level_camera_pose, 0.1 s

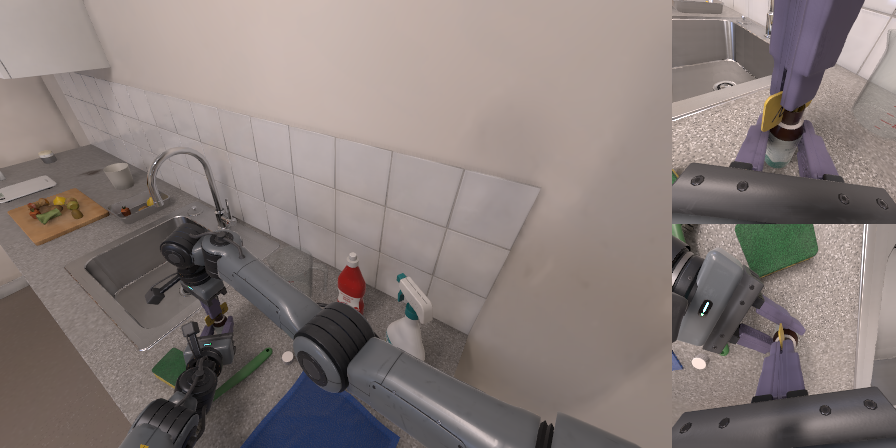R -296 576 421, 0 100 0, -83 0 55, 1. L -294 639 426, -15 34 93, 99 0 16, 34. Base. Camera 693, 0 60 80, 100 0 0
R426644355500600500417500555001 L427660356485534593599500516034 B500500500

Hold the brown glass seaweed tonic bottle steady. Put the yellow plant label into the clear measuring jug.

R426640355500600500416500555000 L426663356486538591599500515000
